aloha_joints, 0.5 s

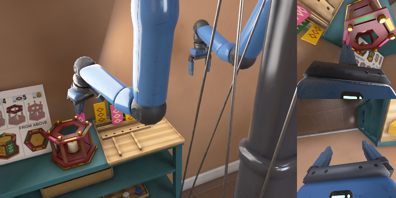R joints 6 21 88 0 -108 -6, 554 -264 1018, 0 0 -100, 0 100 0, 94. L joints 20 0 106 -3 -82 7, 495 380 991, 37 19 -91, -46 89 0, 2. Torso joints 838. Base. Camera -410 458 1450, 82 -36 -44, -42 -91 -5
[0.350, 0.004, 1.852, -0.056, -1.425, 0.124, 0.02, 0.101, 0.362, 1.531, 0.000, -1.893, -0.101, 1.00, 0.838, 0.000, 0.000, 0.000]

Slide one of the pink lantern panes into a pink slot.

[0.350, -0.009, 1.748, -0.057, -1.307, 0.131, 0.00, 0.101, 0.362, 1.531, 0.000, -1.893, -0.102, 1.00, 0.838, 0.000, 0.000, 0.000]
